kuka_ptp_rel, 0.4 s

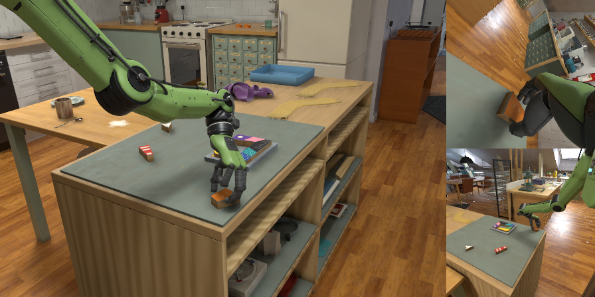R joints 15 29 55 -103 96, 318 -473 40, -33 24 -91, -51 -86 -4, 48, tips 15 15 124, 24 78 125, 6 78 125, -10 40 66. Torso joints 888. Base. Camera -436 -779 516, 85 34 -40, 36 -93 -3

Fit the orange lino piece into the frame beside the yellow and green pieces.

PTP_REL {A1 0.77, A2 -0.30, A3 -2.41, A4 1.78, A5 -0.23}
GRIP(35.3)
SET_thumb({thumb_x 0.1, thumb_y 4.0, thumb_z 0.1})
SET_index({index_x 0.0, index_y -4.3, index_z 0.0})
SET_middle({middle_x 0.0, middle_y -4.5, middle_z 0.0})
